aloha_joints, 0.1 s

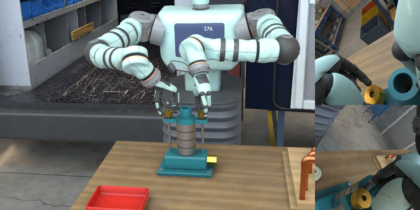R joints 78 36 -58 69 145 -102 -40, 505 -54 192, 0 1 -100, -47 88 1, 21, tips 13 16 104, 13 63 105, 5 36 61. L joints 83 33 -67 101 98 -134 154, 506 51 194, 0 0 -100, -88 -47 0, 21, tips 13 -16 104, 13 -63 105, 5 -37 62. Torso joints 301. Base. Camera 1831 192 673, -93 -19 -32, -19 98 -4
[1.442, 0.577, -1.176, 1.762, 1.716, -2.336, 2.693, 0.26, 0.013, -0.016, 0.104, 0.013, -0.063, 0.105, 0.005, -0.037, 0.062, 1.369, 0.629, -1.010, 1.208, 2.534, -1.778, -0.702, 0.26, 0.013, 0.016, 0.104, 0.013, 0.063, 0.105, 0.005, 0.036, 0.061, 0.301, 0.000, 0.000, 0.000]

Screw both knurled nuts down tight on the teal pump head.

[1.448, 0.575, -1.180, 1.756, 1.729, -2.339, 2.702, 0.27, 0.013, -0.016, 0.104, 0.012, -0.063, 0.105, 0.005, -0.036, 0.061, 1.373, 0.629, -1.014, 1.209, 2.532, -1.780, -0.695, 0.25, 0.013, 0.016, 0.104, 0.013, 0.062, 0.105, 0.005, 0.036, 0.062, 0.301, 0.000, 0.000, 0.000]
